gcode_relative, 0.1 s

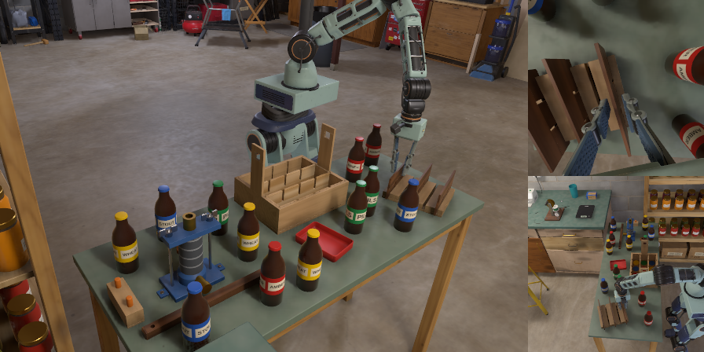R 503 1 86, 1 0 -100, -98 -19 -1, 26. Base. Camera 1082 -1294 779, -60 63 -49, 71 70 5

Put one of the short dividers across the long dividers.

G91 G1 X0.0 Y0.0 Z0.0 A0.0 B0.0 C0.0 S0.0
